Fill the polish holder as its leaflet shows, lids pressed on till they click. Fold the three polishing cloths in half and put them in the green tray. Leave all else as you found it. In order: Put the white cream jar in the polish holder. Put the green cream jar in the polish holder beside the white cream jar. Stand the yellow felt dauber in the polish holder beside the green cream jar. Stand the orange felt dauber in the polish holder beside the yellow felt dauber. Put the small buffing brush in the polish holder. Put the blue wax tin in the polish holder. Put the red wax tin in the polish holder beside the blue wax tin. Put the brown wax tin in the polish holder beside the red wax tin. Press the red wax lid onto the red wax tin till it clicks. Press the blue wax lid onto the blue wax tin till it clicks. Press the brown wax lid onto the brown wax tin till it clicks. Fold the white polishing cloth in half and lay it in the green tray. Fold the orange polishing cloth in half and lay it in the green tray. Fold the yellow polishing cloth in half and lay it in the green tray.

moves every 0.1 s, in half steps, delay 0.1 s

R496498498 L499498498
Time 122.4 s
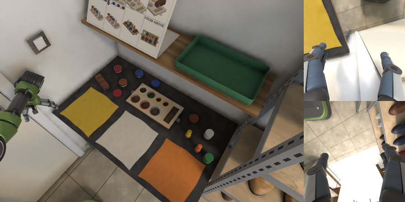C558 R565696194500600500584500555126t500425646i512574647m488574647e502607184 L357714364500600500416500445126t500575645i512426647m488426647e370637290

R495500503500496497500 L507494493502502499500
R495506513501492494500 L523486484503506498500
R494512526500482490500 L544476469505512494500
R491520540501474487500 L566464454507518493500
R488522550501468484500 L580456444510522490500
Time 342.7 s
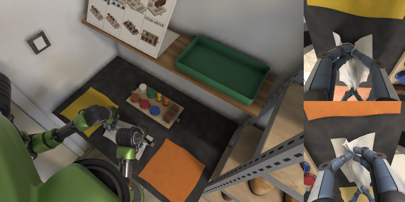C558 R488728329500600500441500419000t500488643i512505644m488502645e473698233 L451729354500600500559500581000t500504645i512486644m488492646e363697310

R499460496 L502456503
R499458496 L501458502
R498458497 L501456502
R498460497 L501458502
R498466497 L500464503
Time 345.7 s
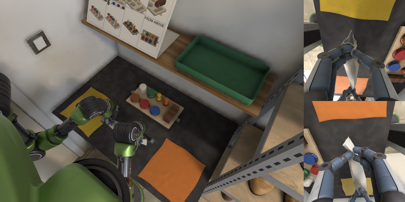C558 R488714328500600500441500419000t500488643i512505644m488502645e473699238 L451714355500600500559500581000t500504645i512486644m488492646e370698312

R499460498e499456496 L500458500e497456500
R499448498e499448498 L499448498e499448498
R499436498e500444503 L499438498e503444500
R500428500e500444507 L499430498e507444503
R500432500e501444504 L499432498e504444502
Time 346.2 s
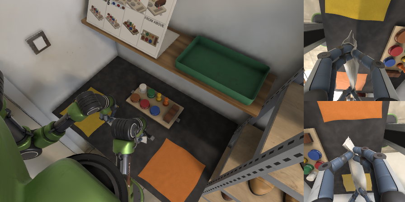C558 R488704328500600500441500419000t500488643i512505644m488502645e473690238 L451704355500600500559500581000t500504645i512486644m488492646e370690313

R500438500e500444500 L500438500e503444500
R499444498e500444497 L500442500e500444500
R499444498e500444497 L499442498e500444500
R499442498e499444498 L499442498e500444500
R499444498e500444497 L499444498e497444500
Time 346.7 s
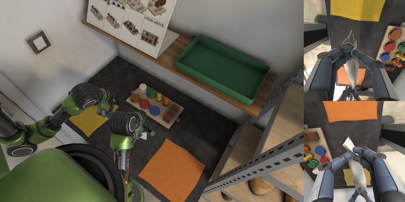C558 R488692328500600500441500419000t500488643i512505644m488502645e473679239 L451692355500600500559500581000t500504645i512486644m488492646e371679313

R499444498e500444497 L499444498e499444498
R499444498e500444497 L499442498e499444498
R499442498e499444498 L499442498e500444500
R499442498e500444500 L499442498e500444500
R499444498e499444498 L499444498e499444498
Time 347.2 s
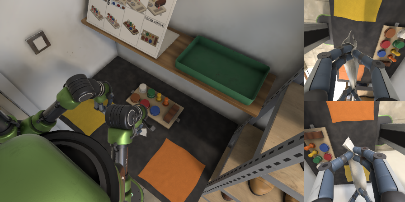C558 R488680328500600500441500419000t500488643i512505644m488502645e473667239 L451680355500600500559500581000t500504645i512486644m488492646e371667313

R499442498e499444498 L499442498e500444500
R499442498e499444498 L499442498e499444498
R499442498e500444500 L499442498e500444500
R499444498e500444497 L499444498e499444498
R499446498e500444497 L499446498e497444500
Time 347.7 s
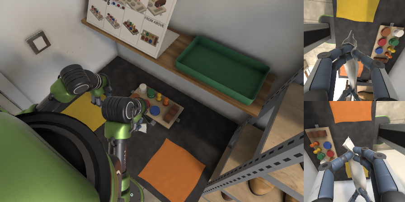C558 R488668328500600500441500419000t500488643i512505644m488502645e473656239 L451668355500600500559500581000t500504645i512486644m488492646e371655313

R499450498e500444493 L499450498e496444498
R499460498e499446491 L499460498e492446496
R499472498e500460493 L499472498e493460497
R499484498 L499484498
hold
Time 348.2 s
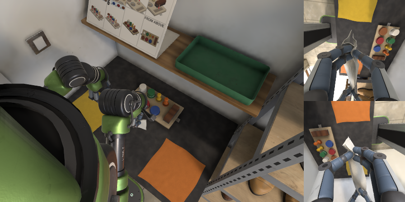C558 R488660328500600500441500419000t500488643i512505644m488502645e473645238 L451660355500600500559500581000t500504645i512486644m488492646e370644312

hold
hold
hold
hold
B498495500
B495485500
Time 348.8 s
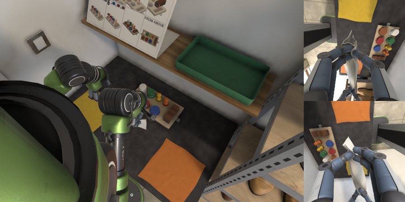C558 R488660328500600500441500419000t500488643i512505644m488502645e473644238 L451659355500600500559500581000t500504645i512486644m488492646e370643312

B491473500
R506498488 B488461500
R510498486503500500500 B485452500
B482445501
B481442501
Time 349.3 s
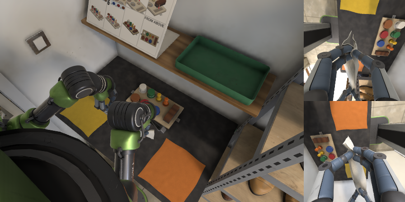C558 R497659315500600500441500419000t500488643i512505644m488502645e483644223 L461659342500600500559500581000t500504645i512486644m488492646e380643299

B481441500
B481443500
B482447501
B485453501
B488462500
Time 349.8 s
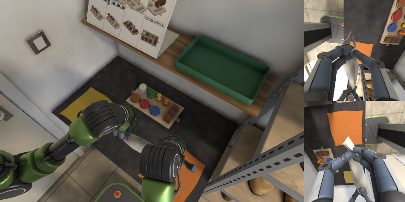C558 R517659287500600500441500419000t500488643i512505644m488502645e503644197 L481659314500600500558500581000t500504645i512486644m488492646e399643271

B491473500
B495485500
hold
hold
hold
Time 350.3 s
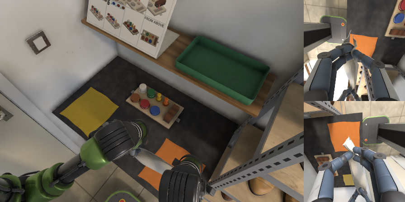C558 R525659276500600501441500419000t500488643i512505644m488502645e511644186 L489659302499600500558500581000t500504645i512486644m488492646e407643260

hold
hold
hold
hold
hold
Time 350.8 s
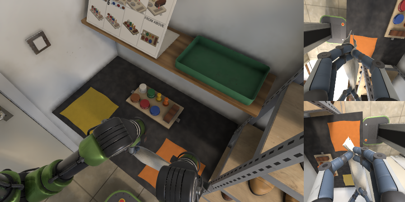C558 R525659277500600500441500419000t500488643i512505644m488502645e510644186 L488659303500600500558500581000t500504645i512486644m488492646e407643260

hold
hold
hold
hold
hold
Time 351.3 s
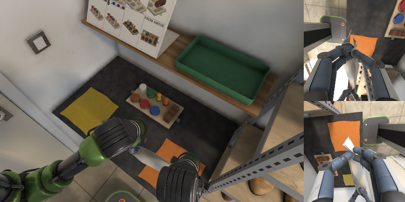C558 R525659277500600500441500419000t500488643i512505644m488502645e511644186 L488659303500600500558500581000t500504645i512486644m488492646e407643260

hold
hold
R507486510502500499500 L507488510502500499500
R516472523503502498500 L514472524503498498500
R531454542505504497500 L530454543505496497500
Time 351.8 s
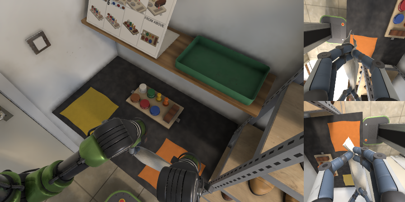C558 R525659277500600500442500419000t500488643i512505644m488502645e511644186 L488659303500600500558500581000t500504645i512486644m488492646e407643260

R543440555505506497500 L540438557505496497500
R550430565507506495500 L547430567507496495500
R554424567507506495500 L550424572507496495500
R552422568508506494500 L549422573508494494500
R551422567508506494500 L546420570510494493500
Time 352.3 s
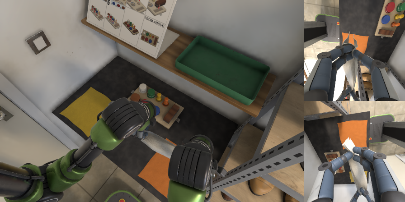C558 R533647288503600504439505421000t500488643i512505644m488502645e512645204 L496647315502600504556496583000t500504645i512486644m488492646e424645267

R550420565510504493500 L545420568511496492500
R549418563511504492500 L546418566511496492500
R548416562511504492500 L545416564510496490500
R547414560511506492500 L543414562510496490500
R546412558511504492500 L542412561510496490500
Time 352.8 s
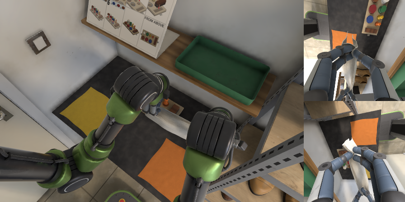C558 R544631302507599511437513424000t500488643i512504644m488502645e516641226 L506631330507599511553487584000t500504645i512486644m488491646e443642279

R544410557513504491500 L541412559513496491500
R543410558515504490500 L541410559515496490500
R542408556515504490500 L542410556515496490500
R542408556515504490500 L542408556514496488500
R544410557515504490500 L541410559514498488500
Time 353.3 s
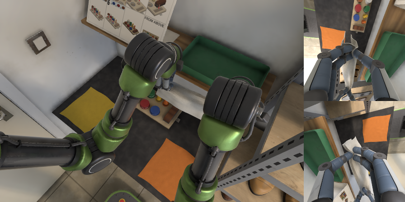C558 R553613315514597519436523427000t500488643i512504644m488502645e522634244 L516613343514597519549477584000t500504645i512486644m488491646e459634290

R545416561515502490500 L543414562513498491500
R548422566513502491500 L547422567513498491500
R553434573513502491500m500490495 L553434573513498491500
R559448578513502491500 L558448579513498491500
R563466583513502491500 L561466584510498490500
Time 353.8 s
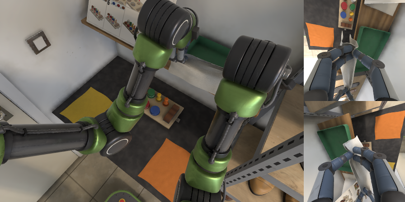C558 R563597329520594528436534431000t500488643i512504644m488502645e528624258 L526596356520594528546466582000t500504645i512486644m488491646e471624300

R563480588511502492500 L564482589510498490500
R567492590510502493500 L566494591510500490500
R568500591510500493500 L567500592510500493500
R567504592510500493500 L566504591508500494500
R564508589508500494500 L564508589508500494500
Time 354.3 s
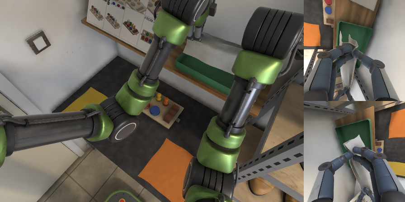C558 R577592347525591534437542434000t500488643i512504644m488502645e534616265 L539592375525591534543458580000t500504645i512486644m488491646e476616308

R560516580508500497500 L559514581
R551524569506500498500 L549524571505500497500
R543534558 L541536559
R536540548503500498500 L534542549503500498500
R528538537 L526540538
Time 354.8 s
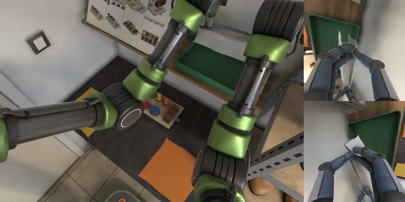C558 R589596364527589537438546436000t500488643i512504644m488502645e538609270 L551595392527589537542454578000t500504645i512486644m488491646e479610314

R520532525 L519532528
R512522514 L510520515
hold
hold
hold
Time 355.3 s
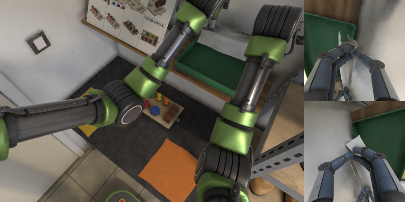C558 R594601370528588538439547436000t500488643i512504644m488502645e539608270 L556601398527588538542453578000t500504645i512486644m488491646e479608315

hold
hold
hold
hold
hold
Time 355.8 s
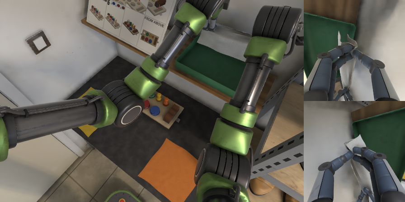C558 R594601370528588538439547436000t500488643i512504644m488502645e539608270 L556601398527588538542453578000t500504645i512486644m488491646e479608315

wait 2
R500506500495500503500 L500506500495500503500
R502512503490500507500 L502514503490500507500
R506522508484500511500 L506524508484500511500
R508530511479500515500 L508532511479500515500
R510534510477500516500 L508534511477500516500
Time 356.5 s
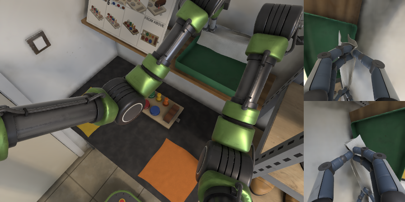C558 R594603371525591534437542434000t500488643i512504644m488502645e540605272 L556603398524591534543458580000t500504645i512486644m488491646e480606316

R508534509478500518500 L505536511477500516500
R504534502481500515500 L502534503480500514500
R499532496484500511500 L498530497484500511500
R492528489489500508500 L492528489489500508500
R489526484 L487526485
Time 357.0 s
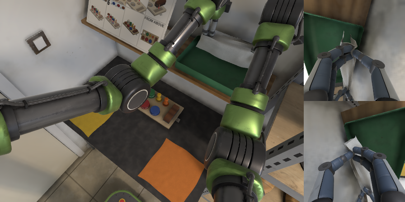C558 R595611373514597520434525429000t500488643i512504644m488502645e544597276 L558611400514597520547476585000t500504645i512486644m488491646e483598321

R486524480 L485526481
R485524479 L484524480
R484522477 L484520477
R483520475 L483520475
R485518474 L483516475
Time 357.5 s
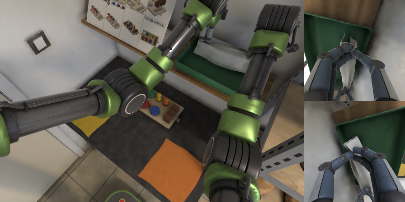C558 R593616369513598517433521429000t500488643i512504644m488502645e542601274 L555616397513598517547479586000t500504645i512486644m488491646e481602319

R485516474502500499500 L480518475502500499500
R484514477 L482512478
R487510482 L486510483
L492504489
R495502493
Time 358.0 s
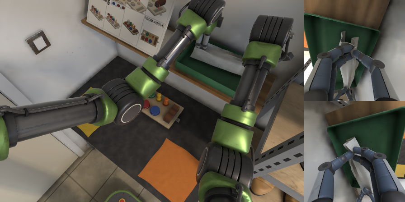C558 R590620365513597518434522429000t500488643i512504644m488502645e540607270 L552620393513597518547478585000t500504645i512486644m488491646e478608316

L498500497
hold
hold
hold
hold
R498490494 L497490495
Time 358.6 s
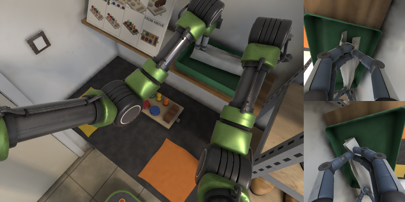C558 R589620365513598518434522429000t500488643i512504644m488502645e540608270 L552620392513597518547478585000t500504645i512486644m488491646e478609315

R496480491498502501500 L494482492498500504500
R494468487495502503500 L492468489496500505500
R491460484492500506500 L490460485492500506500
R488460479490500507500 L485460479490500507500
R483464473490500507500 L479466473490500507500
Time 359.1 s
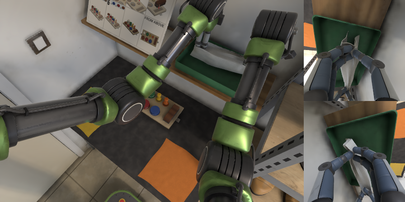C558 R588616363511598515433519428000t500488643i512504644m488502645e540606271 L551616390511598515548481586000t500504645i512486644m488491646e479607316

R476474466490500507500 L474474467490500507500
R471484459492500506500 L471484462492500506500
R470490457492500506500 L469490458492500506500
R470494457492500506500 L470494457492500506500
R474496462492500506500 L474496462492500506500
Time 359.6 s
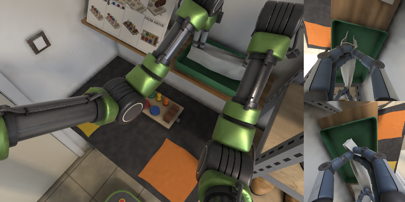C558 R584612356507599509432511427000t500488643i512504644m488502645e540606271 L546612383507599509548489587000t500504645i512486644m488491646e480607316

R479496470 L478498472
R486498480 L485498481
hold
R497498495
hold
